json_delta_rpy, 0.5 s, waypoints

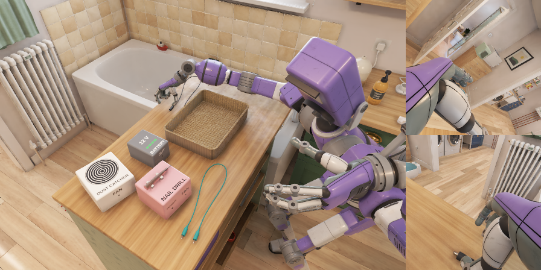R 602 -554 29, 15 34 -93, 91 -41 0, 38, tips 14 10 117, 15 83 116, 6 44 74, -10 40 66. L 395 274 499, 74 -67 -10, -65 -74 14, 96, tips 15 12 123, 21 -106 124, 4 -106 125, -13 -107 122. Base. Camera 583 564 886, -10 -71 -70, -99 16 -2

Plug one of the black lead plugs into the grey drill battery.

{"right": {"position": {"x": -12.9, "y": 4.8, "z": -1.1}, "rotation": {"roll": 0.1, "pitch": 0.1, "yaw": 0.0}, "grip": 0.19, "thumb": {"thumb_x": 2.6, "thumb_y": 13.3, "thumb_z": -10.4}, "index": {"index_x": 1.9, "index_y": -16.6, "index_z": -8.4}, "middle": {"middle_x": -0.5, "middle_y": 0.0, "middle_z": 0.3}, "ring": {"ring_x": 0.0, "ring_y": 0.0, "ring_z": 0.1}}, "left": {"position": {"x": 0.0, "y": -0.2, "z": 0.0}}, "base": {"forward": 0.0, "left": 0.1, "turn_left": 0.0}}
